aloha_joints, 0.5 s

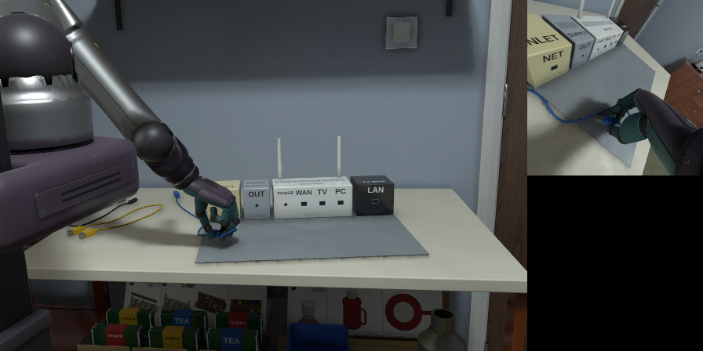R joints -42 68 -40 122 -1 -13 90, 452 -62 35, 9 5 -99, 50 -86 0, 7, tips 14 36 124, 24 58 125, 6 58 125, -10 41 58, -22 41 52. Torso joints 775. Base. Camera -450 -489 386, 92 32 -23, 33 -94 -3
[-0.728, 1.190, -0.696, 2.131, -0.012, -0.220, 1.565, 0.07, 0.014, 0.036, 0.124, 0.024, 0.058, 0.125, 0.006, 0.058, 0.125, -0.010, 0.041, 0.058, -0.022, 0.041, 0.052, 0.775, 0.000, 0.000, 0.000]

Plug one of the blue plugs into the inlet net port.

[-0.735, 1.123, -0.717, 2.158, -0.032, -0.192, 1.542, 0.00, 0.016, 0.052, 0.118, 0.022, 0.049, 0.122, 0.006, 0.052, 0.122, -0.010, 0.043, 0.055, -0.021, 0.041, 0.051, 0.775, 0.000, 0.000, 0.000]
